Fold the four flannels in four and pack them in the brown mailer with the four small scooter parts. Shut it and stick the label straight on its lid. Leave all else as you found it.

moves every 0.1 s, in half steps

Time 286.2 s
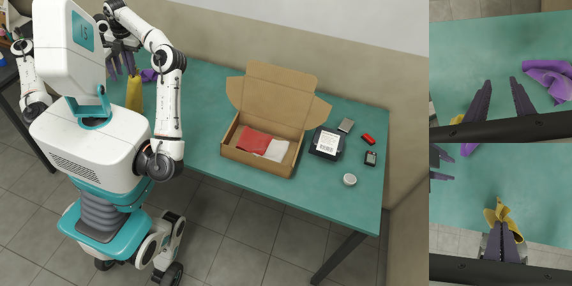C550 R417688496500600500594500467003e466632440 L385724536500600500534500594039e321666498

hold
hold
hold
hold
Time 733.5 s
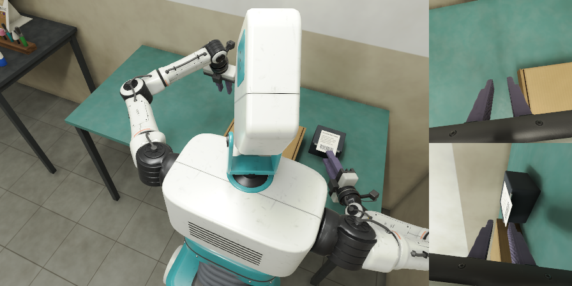C550 R609729426495514599495599486031e647673309 L512707494516593534591500458029e437662436

R519530515522524487500
R512518509514516491500
hold
hold
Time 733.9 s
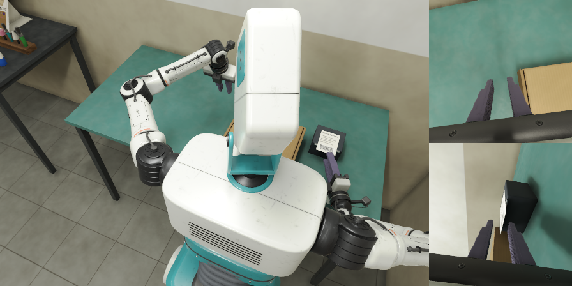C550 R611732428504505600500600495031e645681315 L512707494516593534591500458029e437662436

R500500500
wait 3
R499500498
hold
hold
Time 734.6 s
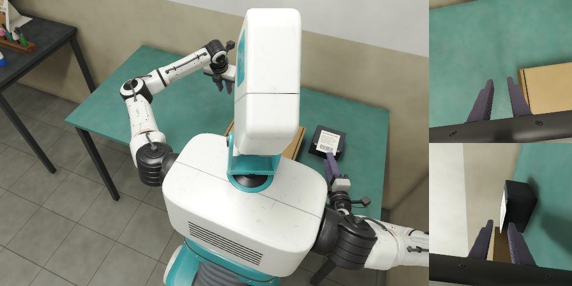C550 R611732427504506600500600494031e645681315 L512707494516593534591500458029e437662436

hold
R503504515500500500495
R506510528
R505510530500500500494
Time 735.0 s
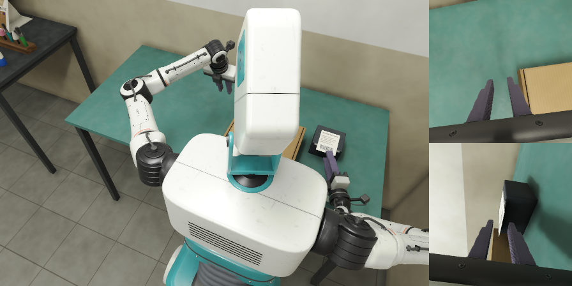C550 R612734431504505600500600495028e645682317 L512707494516593534591500458029e437662436

R504506526
R501502523500500500494
R502502519
R501502515500500500497
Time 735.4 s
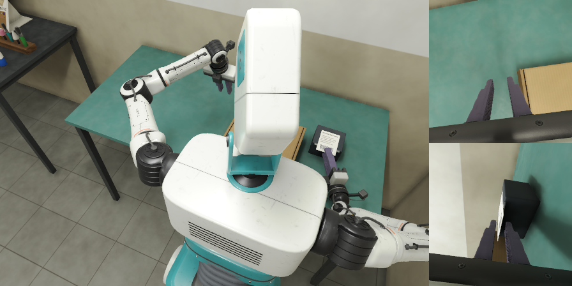C550 R612734436504505600500600495016e644684321 L512707494516593534591500458029e437662436

R501500513
R500500508
hold
hold
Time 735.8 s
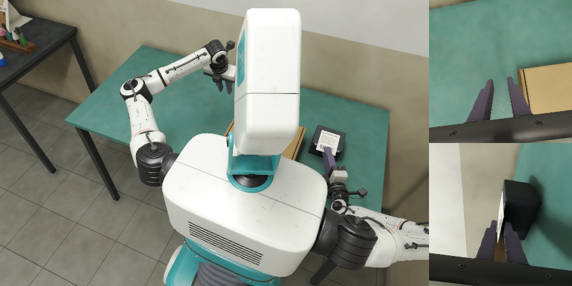C550 R612734437504505600500600495016e644684322 L512707494516593534591500458029e437662436

R500500498500500500494
hold
R500500500500500500497
hold
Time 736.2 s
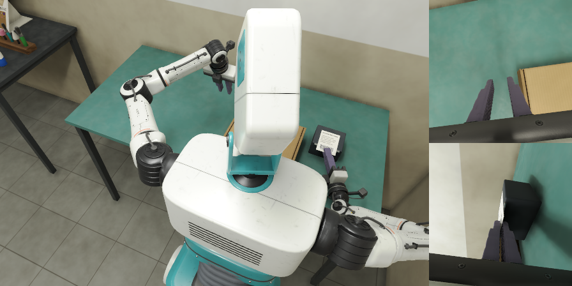C550 R612734437504505600500600495004e644684322 L512707494516593534591500458029e437662436

R500500500500500500497
hold
hold
hold
hold
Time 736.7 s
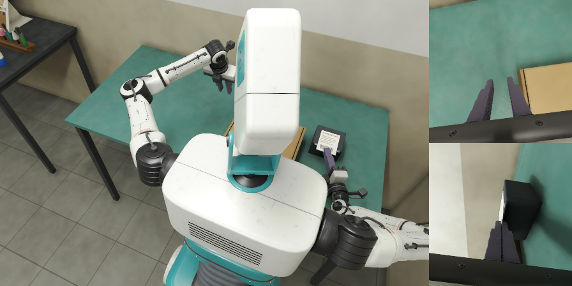C550 R612734437504504600499600496000e643684322 L512707494516593534591500458029e437662436

hold
R498498500
R499494498
R499490498
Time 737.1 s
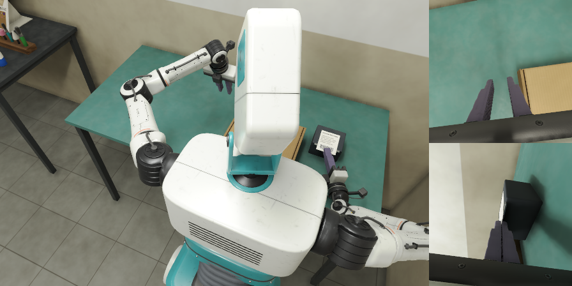C550 R612733437504505600499600495000e644684322 L512707494516593534591500458029e437662436

R499486498
R500486498
R500488498
hold
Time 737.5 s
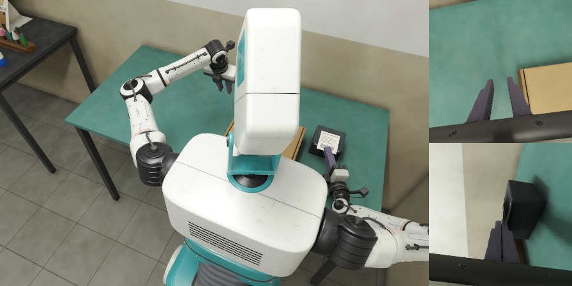C550 R612731436504505600500600495000e644682320 L512707494516593534591500458029e437662436

hold
hold
R495484497
R489470493
